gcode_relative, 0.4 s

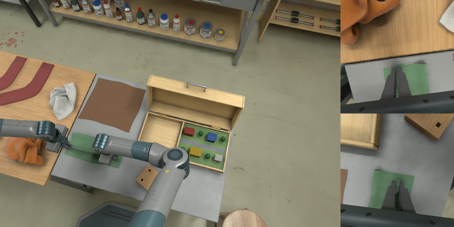R 481 11 20, 0 0 -100, -100 0 0, 11. L 474 272 19, 0 0 -100, 100 0 0, 6. Base. Camera 268 -339 1265, 39 10 -92, 25 -97 0

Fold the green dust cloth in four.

T1 G91 G1 X4.8 Y-0.3 Z-0.2 A-0.1 B0.1 C0.0 S7.6
T2 G91 G1 X4.0 Y-0.1 Z0.4 A0.0 B0.0 C0.0 S8.1
